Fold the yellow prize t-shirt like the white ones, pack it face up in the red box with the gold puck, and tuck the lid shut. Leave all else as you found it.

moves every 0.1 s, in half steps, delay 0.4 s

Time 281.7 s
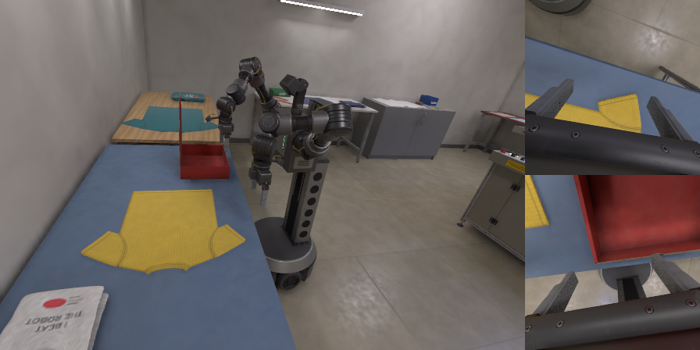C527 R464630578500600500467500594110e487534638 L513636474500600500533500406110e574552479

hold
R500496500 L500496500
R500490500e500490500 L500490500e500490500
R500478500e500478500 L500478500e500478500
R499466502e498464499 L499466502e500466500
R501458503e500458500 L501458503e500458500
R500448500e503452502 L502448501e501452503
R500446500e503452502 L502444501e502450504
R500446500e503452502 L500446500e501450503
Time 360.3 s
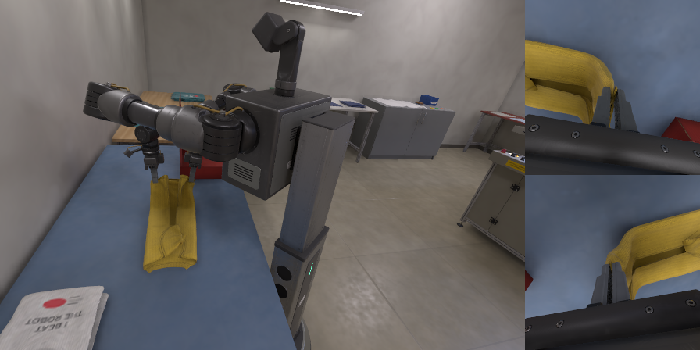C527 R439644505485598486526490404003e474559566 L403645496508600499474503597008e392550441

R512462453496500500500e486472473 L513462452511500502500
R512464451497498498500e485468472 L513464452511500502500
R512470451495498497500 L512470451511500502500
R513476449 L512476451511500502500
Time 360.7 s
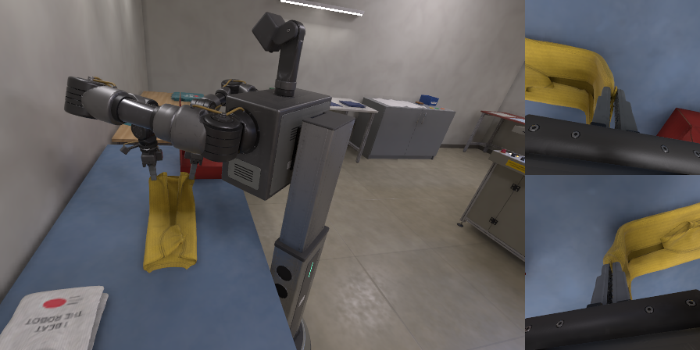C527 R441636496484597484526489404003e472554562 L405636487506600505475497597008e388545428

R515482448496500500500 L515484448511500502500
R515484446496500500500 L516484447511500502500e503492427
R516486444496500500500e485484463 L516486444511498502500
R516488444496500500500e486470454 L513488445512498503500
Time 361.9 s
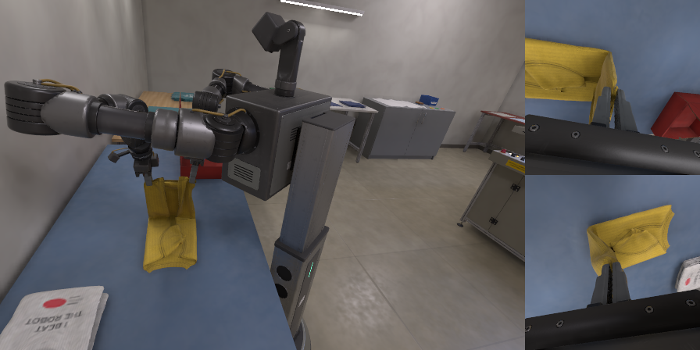C527 R448624467486596477527481405003e464543542 L413624458501596527474474593008e389541386

hold
hold
hold
hold
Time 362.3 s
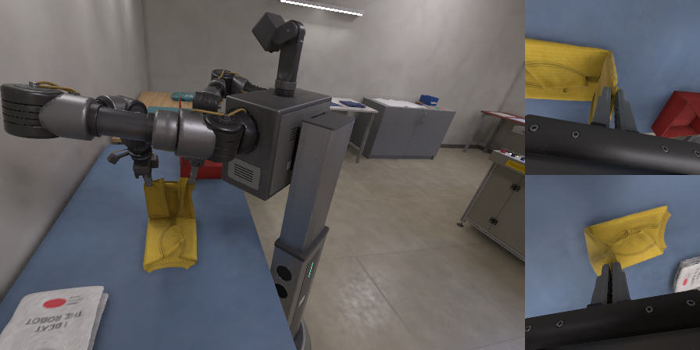C527 R449624466486596476527481406003e463544541 L413624457501596528475473593008e390542384

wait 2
R499500502
R498500503 L500500504 B499500502
L499500506 B498500504
R499500506 L498498508 B498500506
R499498506500502500500 L496498507500502500500 B498500507
R496500510 L495498511 B497500508
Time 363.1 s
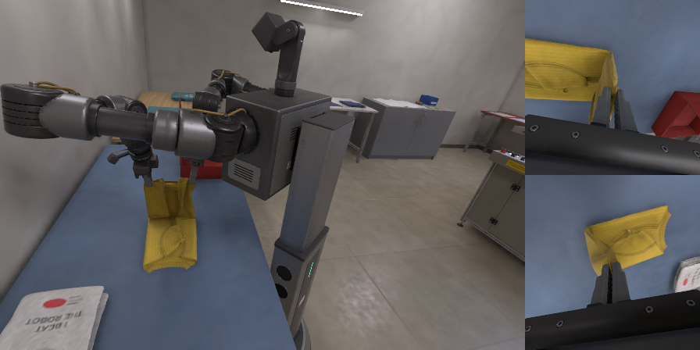C527 R449624466486596476527481406003e463544541 L413624457501596527475474593008e390542384

R494500513500504500500 L493500515500504500500 B496500509
R493500515 L494500517 B496500511
R495498516500504500500 L494500522502504501500 B495500512
R494500517500504500500 L491500525502504501500 B495500513
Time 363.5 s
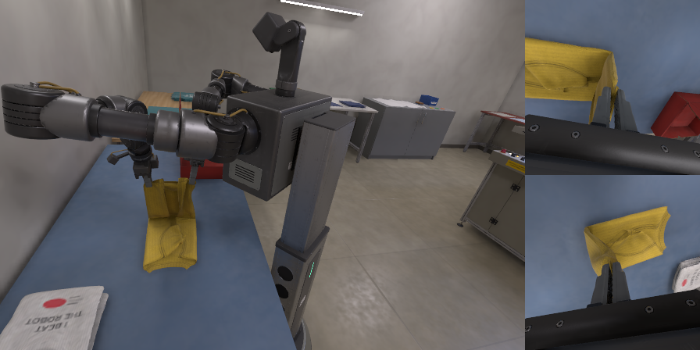C527 R449624465486596476528481406003e463544541 L413624456501596527474474593008e391542382

R494500522500506500500 L490498527500506500500 B494500514
R493500524500506500500 L488498530 B494500516
R491500525500506500500 L489500533500506500500 B493500517
R490500527500506500500 L491500534502506501500 B493500518
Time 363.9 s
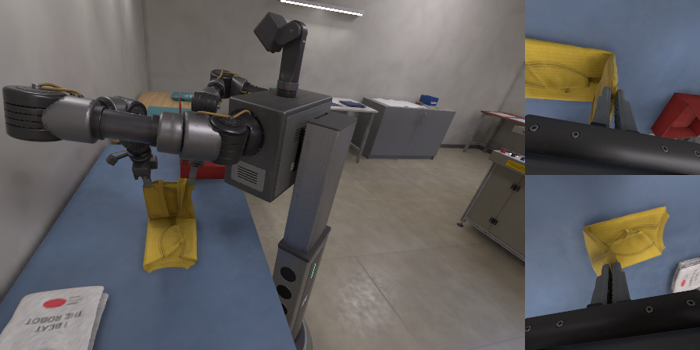C527 R448624464487596476528480406003e462544540 L413624455501596528473474593008e394542380

R489500529500506500500 L490500536500508500500 B492500519
R491498530500506500500 L488498539500508500500 B492500521
R490498531500508500500 L485498543500508500500 B492500521
R490500536500508500500 L486500545502508501500 B492500522
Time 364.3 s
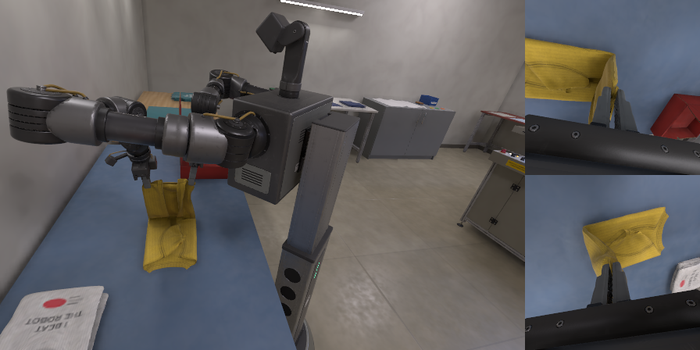C527 R448624464487596476529480406003e462544539 L413624454500596528472474592008e398542378

R489500538500510500500 L485500547500508500500 B491500522
R489500538500510500500 L484500549500508500500e492490547 B491500524
R489500538500510500500 L486498550500508500500e492492551 B491500524
R488500539500510500500 L485498552501510503500e492498551 B490500525
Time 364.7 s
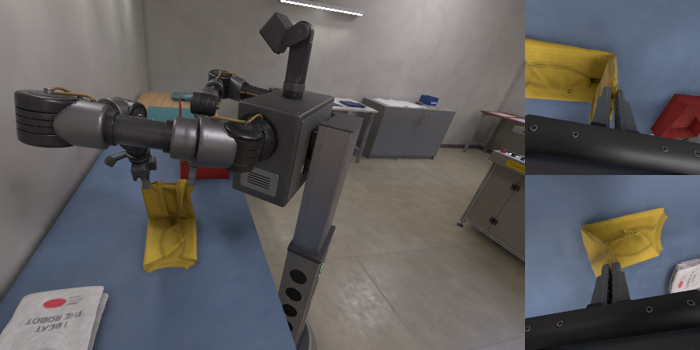C527 R448624463487596476530480407003e461544538 L413624452500596528472474592008e403542375

R486500541500510500500 L485500552500510500500e492500551 B490500525
R489500540500510500500 L484500553500510500500 B490500525
R488498542500510500500 L483498555502510501500 B490500525
R487500544500510500500 L484498556502510501500 B490500526
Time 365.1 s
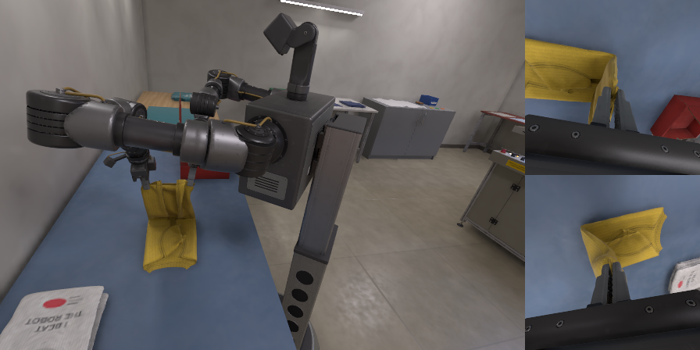C527 R448624462487596476530480407003e460544538 L413624452500596528471474592008e410541374

R487500544500510500500 L484498556502510501500 B490500526
R488500542500510500500 L484500556500510500500 B490500526
R487500544500512500500 L483500558500512500500 B490500526
R487500544500512500500 L483500558500512500500 B490500526
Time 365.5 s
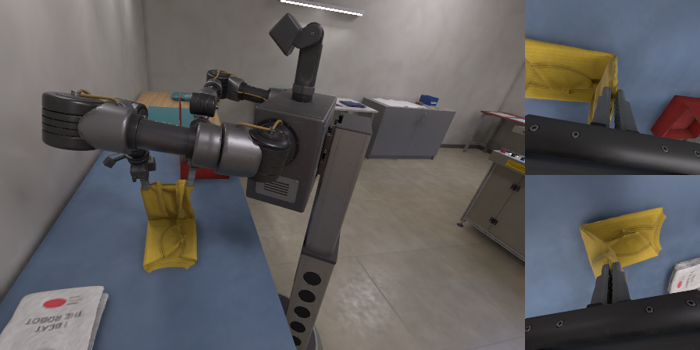C527 R448624462487596475530480407003e459544538 L413624451500596528471474592008e417541373

R487500544500512500500 L483500558499510502500 B490500525
R489500545500510500500 L486500557499510502500 B490500525
R489500545500510500500 L485498559502510501500 B490500525
R488500542500510500500 L484498556502510501500 B490500525
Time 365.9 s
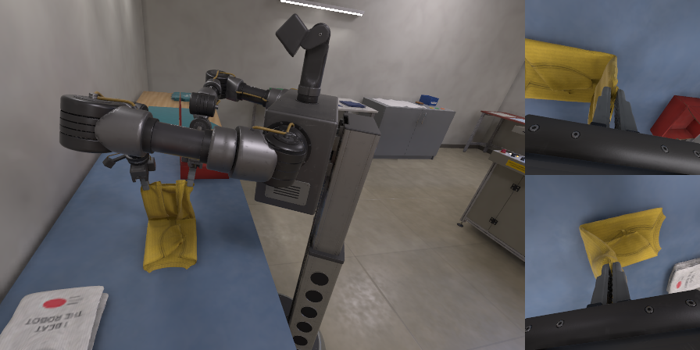C527 R448624461487596475531480407003e458544538 L413624451500596528471473592008e425541374

R488500542500510500500 L484500553500510500500 B490500524
R489500540500510500500e513494536 L486500553500510500500 B491500523
R489500540500510500500 L486500553500510500500 B491500522
R489498540500510500500 L486498553502510501500 B491500522
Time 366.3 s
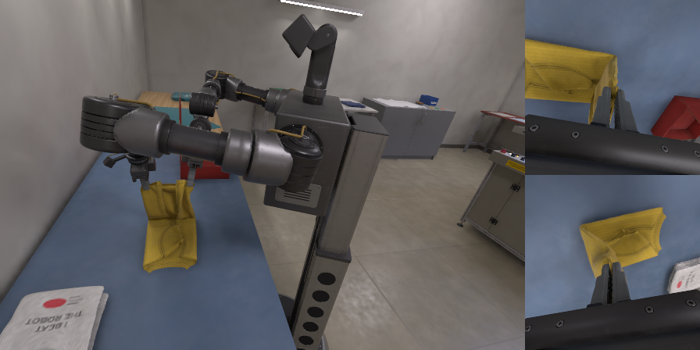C527 R448624462487596475531480407003e458545538 L413624451500596527471474592008e433541376

R490498539500510500500 L487500551499510502500 B492500521
R491498537500510500500 L487498548499510502500 B492500520
R490500536500510500500 L487500548500510500500 B492500519
R492500535500510500500 L488500547502508501500 B493500519
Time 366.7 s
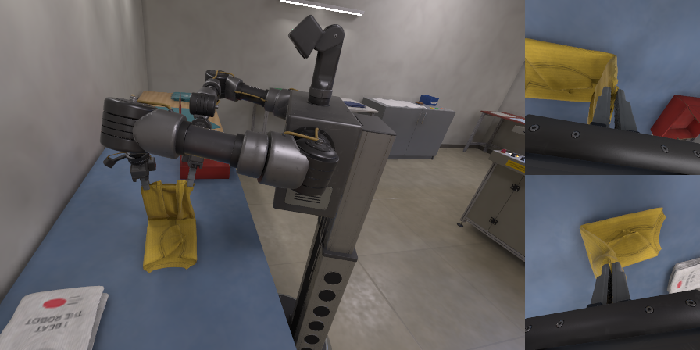C527 R448624462487596475530480407003e458544538 L413624451500596528471474592008e441542379

R494500532500508500500 L490500543502508501500 B494500517
R493500531500508500500 L490500539500508500500 B494500516
R493500531500506500500 L490500539500508500500 B494500514
R496500530500506500500 L493498538499506502500 B494500513
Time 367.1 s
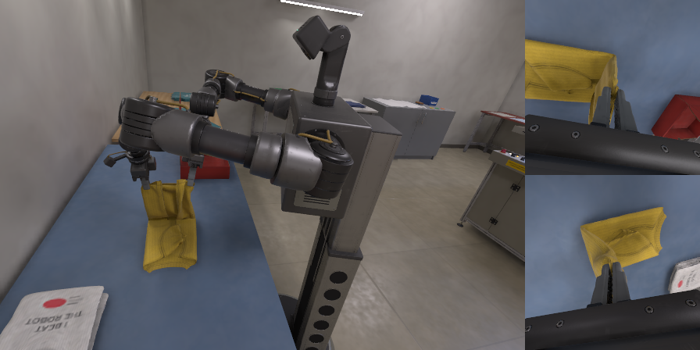C527 R448624462487596475529480407003e458544538 L413624452500596527472474592008e448542384

R498500527500506500500 L494498536499506502500 B495500512
R498500522500506500500 L496500530 B496500511
R496500518500506500500 L495500527500504500500 B496500510
R496500518500506500500 L495502523500504500500 B497500508
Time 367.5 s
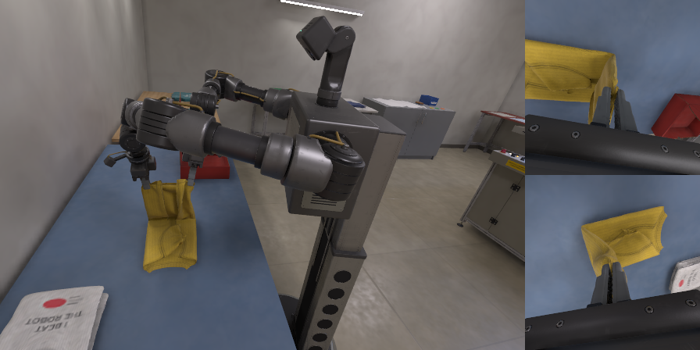C527 R448624463487596475529480406003e458544539 L413624453501596528473473592008e454543389

R498500518 L496500521500506500500 B498500506
R499500516500504500500 L497498520 B498500505
R499500513 L498500518500504500500 B498500504
R501500510 L499500513
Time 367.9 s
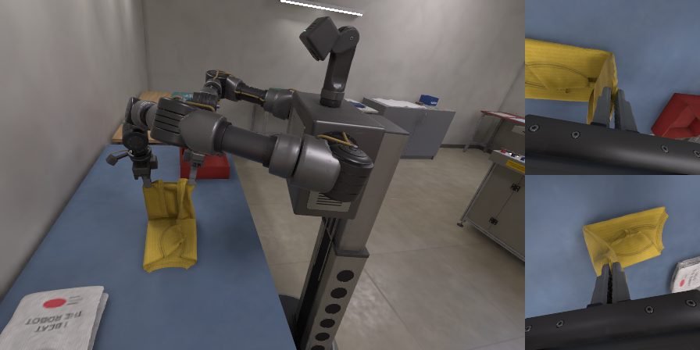C527 R448624464486596475528480406003e458545540 L413624454500596527473474593008e459543394

R503498507500502500500 L501500510
R501500506 L500500507
R500500504500502500500 L500500507500502500500
hold
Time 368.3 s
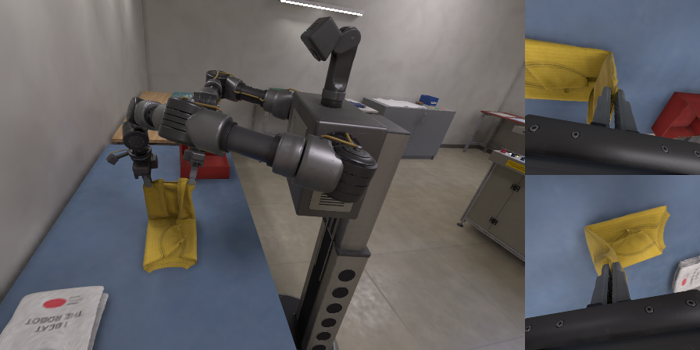C527 R448624465486596476527480406003e458545541 L413624456501596527474474593008e462544399

hold
hold
hold
hold
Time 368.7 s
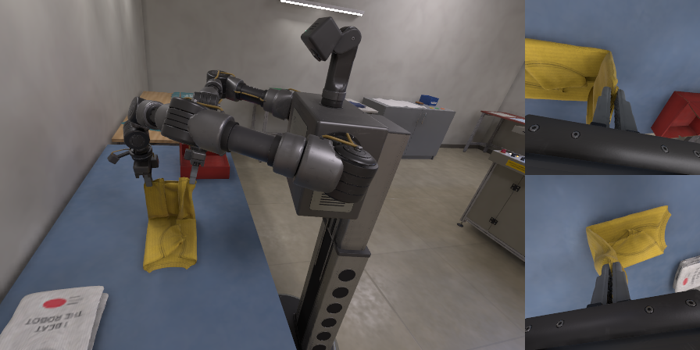C527 R449624467486596476526480406003e459545542 L413624457501596527475474593008e463544401

R501502494 L501502494
R505504489 L505502489502500501500
R505506480502500501500 L505506480
R507508474 L505508473504500500500
R508512468504500500500 L508512465506498501500
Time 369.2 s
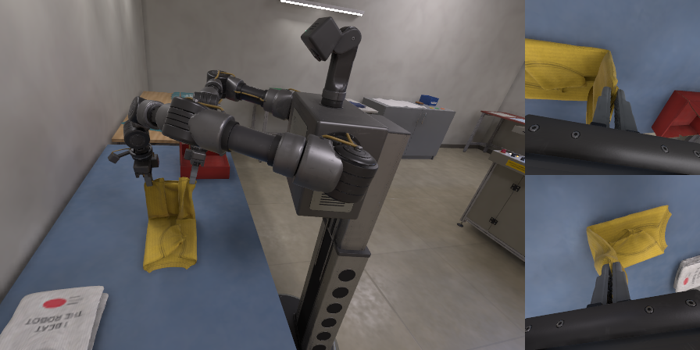C527 R449624467486596476526480406003e459545542 L413624458501596527476474593008e463544402

R510514464504500500500 L511514460506498501500
R511516460504500500500 L512518458506500501500
R511518460 L511518460506500501500
R510520461503500502500 L510520461507500500500
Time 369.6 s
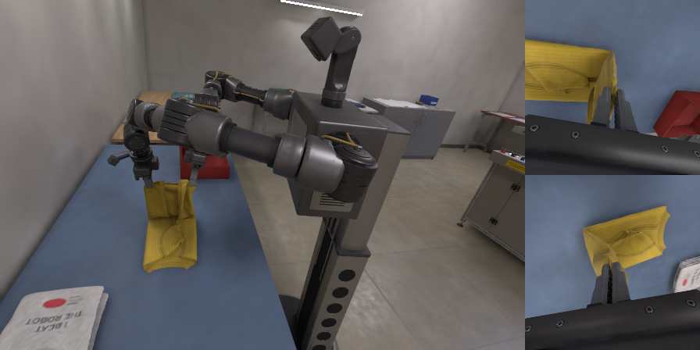C527 R450626463485596476526481405003e457545538 L414625455501596528476473593008e461544395

R511522462503500502500 L509522463
R510522461504500500500e490494440 L510524461
R510524464504500500500e493482435 L511524462
R510526464506500501500 L511526462498500499500
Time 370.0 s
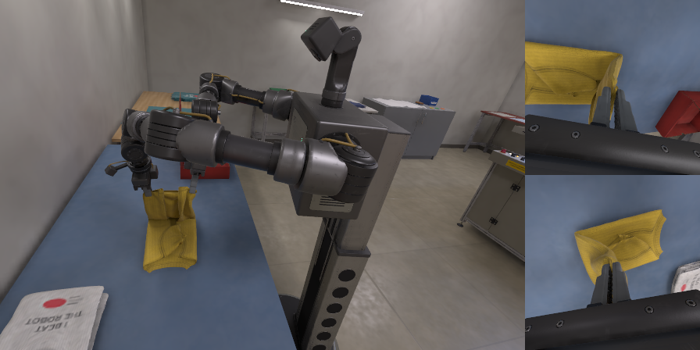C527 R451629456485597479526484405003e454547528 L416629447499595532476468592008e459547381

R510528464506502501500 L510528464
R509530466506502501500 L509530466496500500500
R508530468508500502500 L510532469
R510532469508500502500 L508532468496500500500
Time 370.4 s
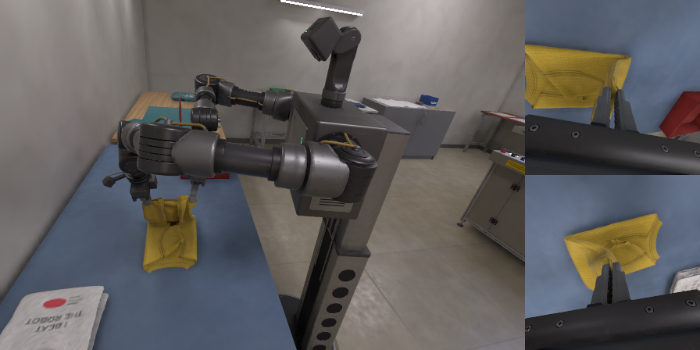C527 R453633448485597482526487404003e452547517 L418633439499594534475467591008e459550371

R510532469508500502500 L510532469
R510532469505502503500 L510532469
R509534470503502502500 L510534469498500499500
R509536470503500502500 L509536470
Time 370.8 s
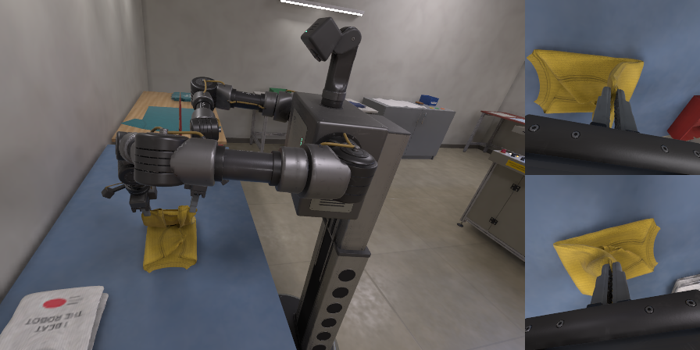C527 R455638442484598486526490404003e451549505 L420638433500595533475468592008e459553366

R509538470504500500500 L509538470
R509536470504500500500 L506536471
R511536471503500502500 L509536470
R509534475503500502500 L507536474
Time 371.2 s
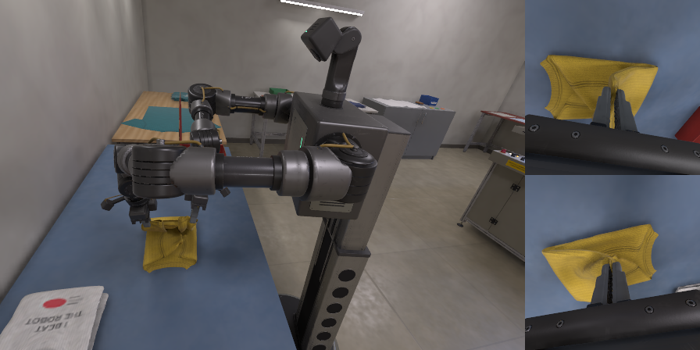C527 R457645436482598491525495403003e452554494 L422645427500595531475470592008e460556361

R507536476503500502500 L507536476
R506538478506502501500 L506538478
R506540478506502501500 L507540476
R505534480506500501500 L505536480
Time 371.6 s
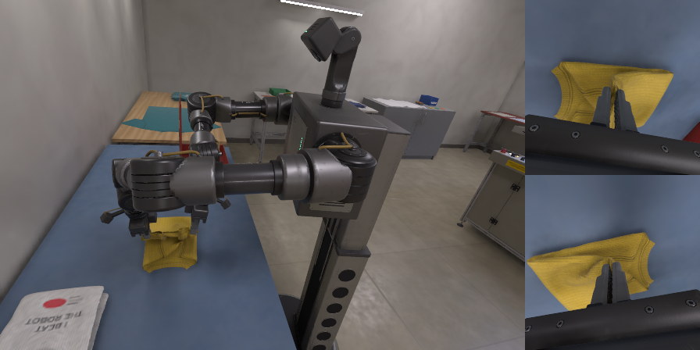C527 R459653430481598494525499403003e453560485 L423653421501595531475470592008e461561357

R505528484503500502500 L505530484
R502520492503500502500 L501520491
R502514497 L500514496
R501506498 L501506498
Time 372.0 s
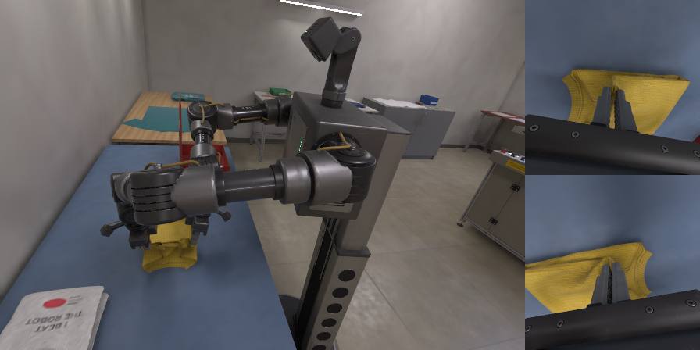C527 R460661425480598497525502403003e456565478 L425661416501595531475470592008e462566354

R501502498
hold
hold
hold
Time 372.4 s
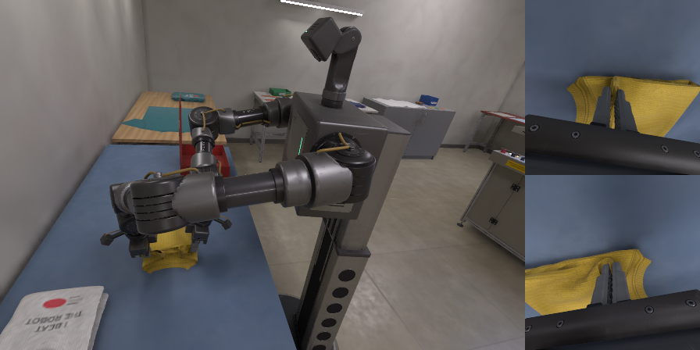C527 R460665423480598500525505403003e458569473 L425665414501595531475470592008e463569353

hold
R501502494498500499500 L501502494
R504502486496500500500 L504502486e501494491
R504504482494500499500 L504504482
R504502482494500499500 L504502482
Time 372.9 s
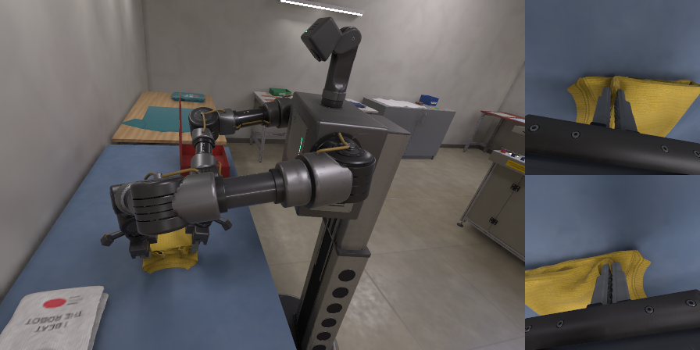C527 R461666423480598500525505403003e458569473 L425666413500595531475470592008e463569353

R505502489
hold
R503500499498500499500 L500500500
hold
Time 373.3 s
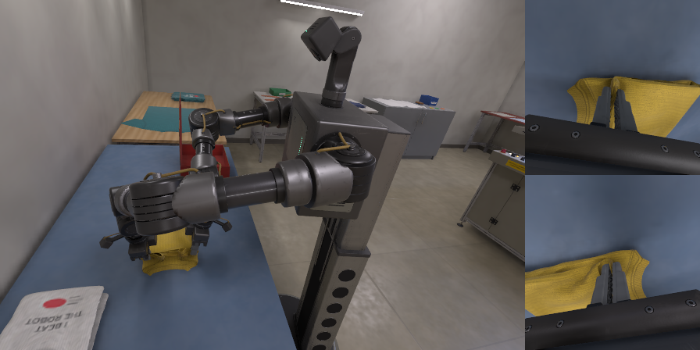C527 R461666420480598497525502403003e458570473 L426666411500595531475470592008e463568352

hold
R500500500
R500500500500500500517 L500500500500500500512
hold
